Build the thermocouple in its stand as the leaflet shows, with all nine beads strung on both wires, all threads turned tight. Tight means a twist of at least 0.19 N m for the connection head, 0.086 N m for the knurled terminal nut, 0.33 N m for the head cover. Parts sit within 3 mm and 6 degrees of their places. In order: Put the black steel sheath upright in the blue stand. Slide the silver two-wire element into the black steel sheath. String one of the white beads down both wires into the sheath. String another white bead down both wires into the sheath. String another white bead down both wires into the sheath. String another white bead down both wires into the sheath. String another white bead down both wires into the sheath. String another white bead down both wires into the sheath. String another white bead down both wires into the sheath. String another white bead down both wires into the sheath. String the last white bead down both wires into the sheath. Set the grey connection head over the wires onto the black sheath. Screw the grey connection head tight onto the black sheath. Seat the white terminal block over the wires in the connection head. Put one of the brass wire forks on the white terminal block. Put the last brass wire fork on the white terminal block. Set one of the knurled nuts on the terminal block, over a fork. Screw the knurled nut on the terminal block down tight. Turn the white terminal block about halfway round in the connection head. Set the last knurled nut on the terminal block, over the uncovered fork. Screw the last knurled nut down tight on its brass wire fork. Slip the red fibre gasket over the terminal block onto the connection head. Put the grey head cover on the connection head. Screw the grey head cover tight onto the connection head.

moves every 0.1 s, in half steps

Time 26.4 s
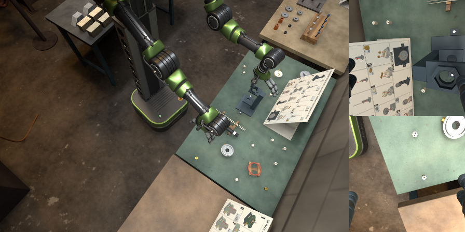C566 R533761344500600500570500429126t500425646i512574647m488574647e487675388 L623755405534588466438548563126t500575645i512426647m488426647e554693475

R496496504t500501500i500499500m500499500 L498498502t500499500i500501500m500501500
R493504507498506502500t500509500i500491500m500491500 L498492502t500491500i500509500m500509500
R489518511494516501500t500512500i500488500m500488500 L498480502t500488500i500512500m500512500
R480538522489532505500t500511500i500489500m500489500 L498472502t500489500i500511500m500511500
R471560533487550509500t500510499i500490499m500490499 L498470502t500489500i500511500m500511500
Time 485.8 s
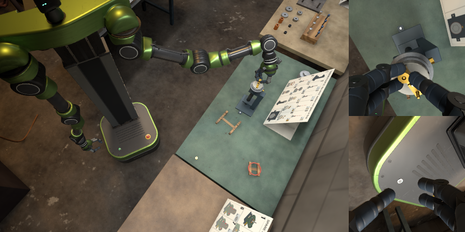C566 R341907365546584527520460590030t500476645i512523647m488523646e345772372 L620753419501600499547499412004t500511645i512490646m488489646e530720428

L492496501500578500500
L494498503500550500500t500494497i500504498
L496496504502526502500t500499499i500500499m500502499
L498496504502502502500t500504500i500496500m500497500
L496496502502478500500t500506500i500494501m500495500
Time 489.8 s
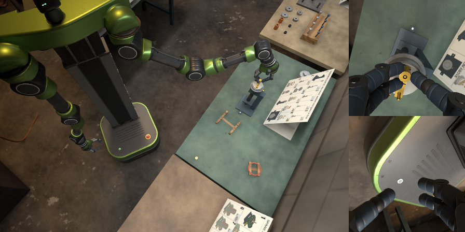C566 R341907365546584527520460590030t500476645i512523647m488523646e345772372 L621752419500600500596500471008t500513646i512488647m488489647e524730422

L496500502502518500500t500497499i500504499m500502499
L496498502500546500500t500494497i500507498m500502498
L498496500498576498500t500492497i500507498
L498496500498602496500t500492496m500504498
L496494498496616496500t500491496i500507497m500505498
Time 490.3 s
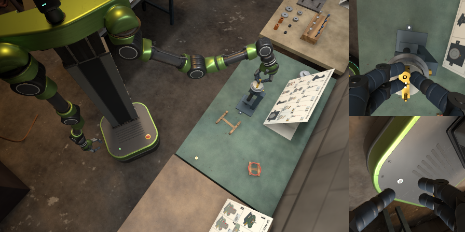C566 R341907365546584527520460590030t500476645i512523647m488523646e345772372 L621753419500600500579500439005t500512645i512489647m488491646e526728425

L494494497496620496500i500508497m500506498
L492494497496616498500
L492494499498600500500m500505498
L494496501500578502500
L494496503502552502500t500496498i500504498m500502499
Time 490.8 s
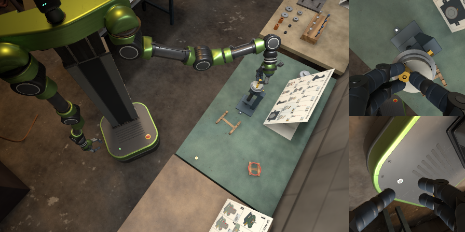C566 R341907365546584527520460590030t500476645i512523647m488523646e345772372 L620753419501600499520499402004t500511645i512489647m488492646e533714428

L496496504t500501500i500501500m500501500
L496496502502502500500t500501500i500498500m500498500
L496496502500478500500t500502500i500497500m500497500
L498496500500448500500t500503500i500496500m500495500
L498496500496414500500t500503500i500496500
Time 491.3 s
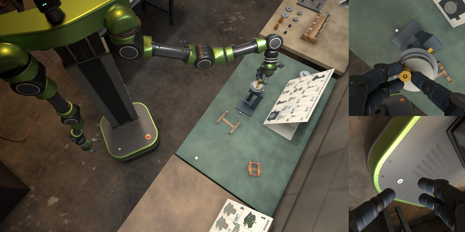C566 R341907365546584527520460590030t500476645i512523647m488523646e345772372 L620752419500600500511500401009t500514645i512487647m488490646e533714428

L500494498496390498500
L502494498496376498500m500498500
L502496498498378498500m500498500
L502498502498386498500m500498500
L500498502500408498500t500495500i500506499m500504500
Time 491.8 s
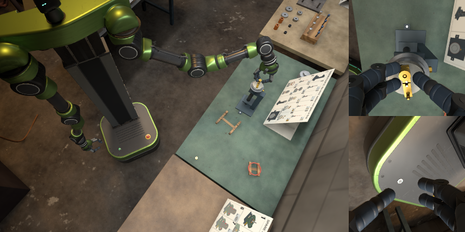C566 R341907365546584527520460590030t500476645i512523647m488523646e345772372 L621752419501600499583499444015t500516645i512483647m488485646e525728425

L498500502502434500500m500504500
L498500502502460502500t500495500
L496500502502480502500t500495500i500499500m500504500
L496500502t500500499i500499500m500504500
Lt500499499i500501500m500499500
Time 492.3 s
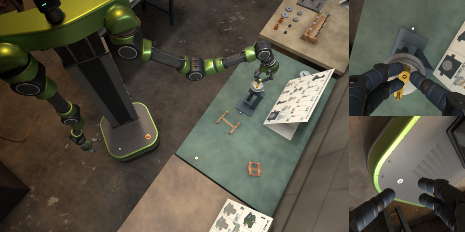C566 R341907365546584527520460590030t500476645i512523647m488523646e345772372 L621752419500600500596500472007t500512646i512486647m488490647e524730422

Lt500496498i500504499m500501499
Lt500492497i500506498m500503498
Lt500493498i500504499m500503499
Lt500493498i500504499m500503499
L496498502500502500500t500492497i500505498m500504498
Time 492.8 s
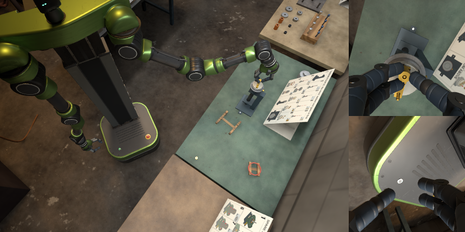C566 R341907365546584527520460590030t500476645i512523647m488523646e345772372 L621753419500600500596500472005t500511645i512488647m488490646e524730422

L496498502500514500500i500506498m500505498
L496498502500532500500t500491496
L498496500500562498500i500506498
L498496500498590496500t500492497
L496494498498610496500
